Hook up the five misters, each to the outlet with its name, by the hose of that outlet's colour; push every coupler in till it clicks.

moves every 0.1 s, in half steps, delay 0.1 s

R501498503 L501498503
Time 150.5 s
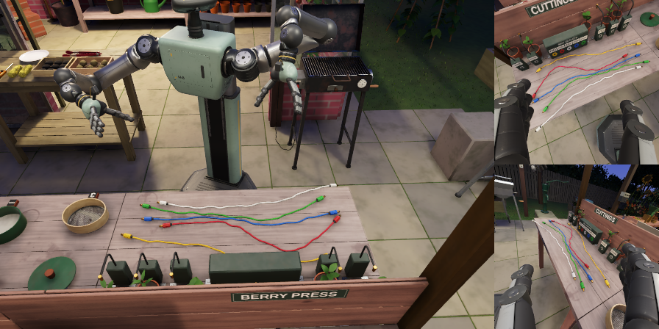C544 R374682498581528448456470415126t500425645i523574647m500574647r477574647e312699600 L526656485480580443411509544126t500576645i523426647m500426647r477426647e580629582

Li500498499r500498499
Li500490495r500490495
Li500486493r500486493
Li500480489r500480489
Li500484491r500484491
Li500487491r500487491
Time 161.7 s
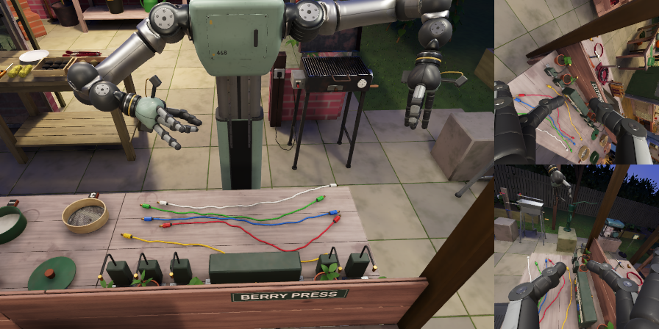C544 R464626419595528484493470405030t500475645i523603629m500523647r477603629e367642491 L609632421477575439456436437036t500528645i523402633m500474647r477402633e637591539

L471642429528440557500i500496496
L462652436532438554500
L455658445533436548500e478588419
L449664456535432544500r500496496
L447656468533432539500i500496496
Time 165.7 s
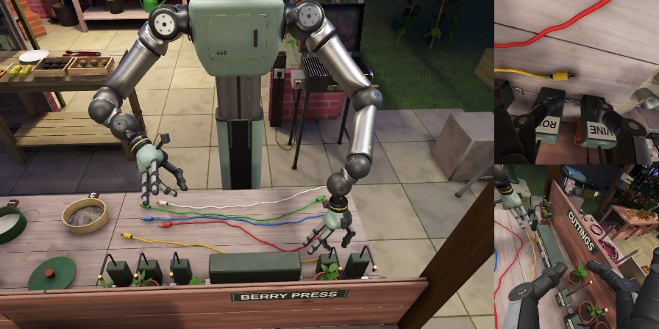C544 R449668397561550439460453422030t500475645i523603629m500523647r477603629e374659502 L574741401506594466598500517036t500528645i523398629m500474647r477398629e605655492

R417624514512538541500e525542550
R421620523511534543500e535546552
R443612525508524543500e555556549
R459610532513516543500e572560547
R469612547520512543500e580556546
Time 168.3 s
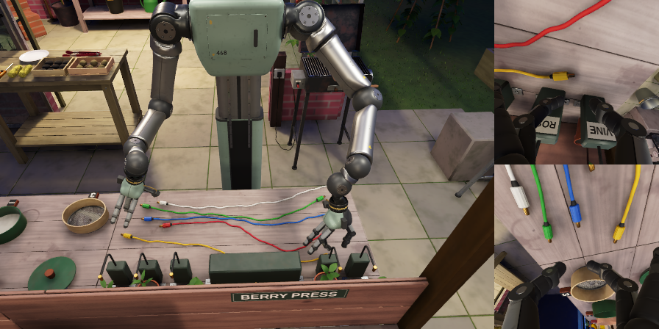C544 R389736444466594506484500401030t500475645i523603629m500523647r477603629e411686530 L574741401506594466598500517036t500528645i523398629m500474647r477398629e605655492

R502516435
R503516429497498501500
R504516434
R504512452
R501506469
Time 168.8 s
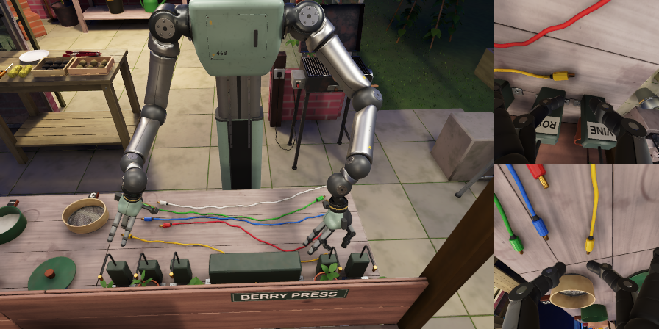C544 R390740427466594505484500401030t500475645i523603629m500523647r477603629e407684514 L574741401506594466598500517036t500528645i523398629m500474647r477398629e605655492

R501502487
R499500497
hold
hold
L498508495500506500500
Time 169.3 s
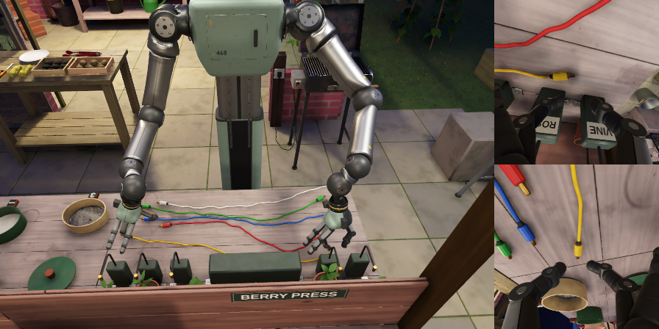C544 R390741423466594505484499401030t500475645i523603629m500523647r477603629e407682510 L574741401506594466598500517036t500528645i523398629m500474647r477398629e605655492

L498520487500512500500
L499530481500516500500
L501534478500518500500
L498532483500516500500
L499528490500510500500
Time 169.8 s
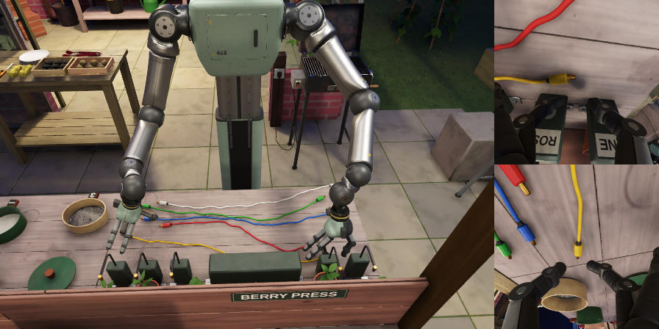C544 R390741423466594505484499401030t500475645i523603629m500523647r477603629e407682510 L574748396502594466600500505036t500528645i523398629m500474647r477398629e602655488

L499528497
L497524501
L498518508498496499500
L498510512498490499500
L497504519500484500500
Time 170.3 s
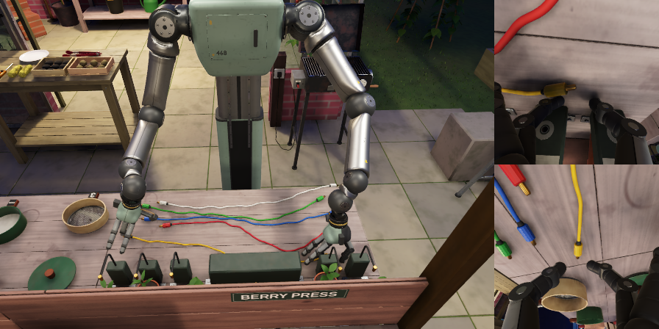C544 R390741423466594505484499401030t500475645i523603629m500523647r477603629e407682510 L573755396502594466600500504036t500528645i523398629m500474647r477398629e598657487

L495502525500478500500
L493502528500474500500
L491502529500472500500
L491502529500470500500m500499500
L491502529502470501500
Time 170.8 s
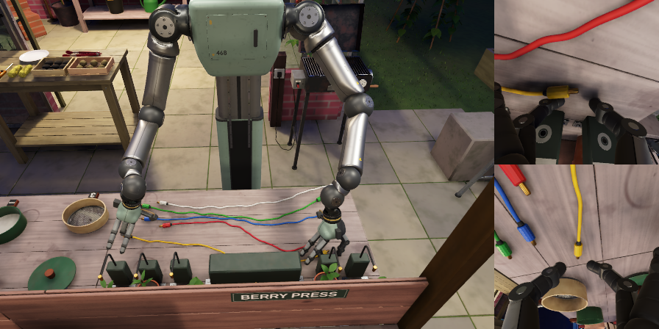C544 R390741423466594505484499401030t500475645i523603629m500523647r477603629e407682510 L572755401509594467597500526036t500528645i523398629m500475647r477398629e598660491

L488502530502468501500
L488502530500468500500
L486502529500466500500
L487502527500466500500
L486502526500464500500
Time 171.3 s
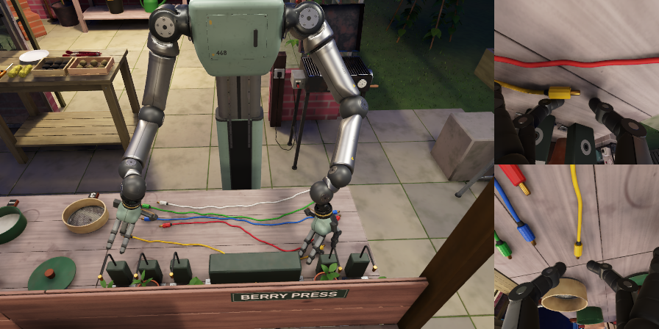C544 R390741423466594505484499401030t500475645i523603629m500523647r477603629e407682510 L569755408518594471585500553036t500528645i523398629m500474646r477398629e596665495

L486504529500464500500
L485504528500462500500
L484504525502462501500
L484504525502462501500
L482504524500462500500t500501500
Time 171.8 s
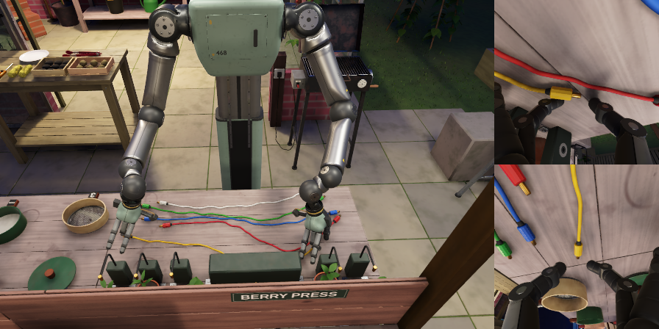C544 R390741423466594505484499401030t500475645i523603629m500523647r477603629e407682510 L566754414527594479562500578036t500527645i523398629m500474646r477398629e588671497

L483504523500462500500
L483504523500462500500m500500501
L484504521500462500500
L485504519500462500500
L484504516500462500500
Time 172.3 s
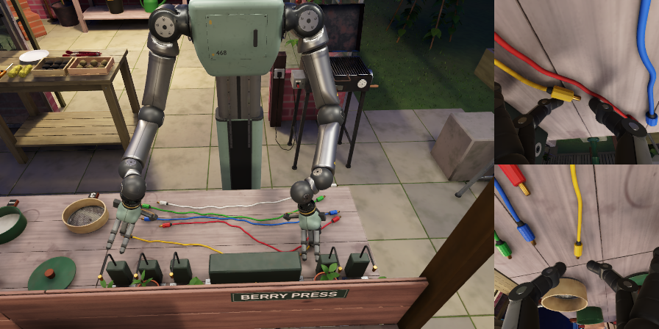C544 R390741423466594505484499401030t500475645i523603629m500523647r477603629e407682510 L562754418533594489531500595037t500528645i523398629m500473647r477398629e578677500

L484506516502462501500
L484506516502462501500m500502500
L485506515503462499500
L486506513503462499500m500503500
L485506510503462499500m500504500
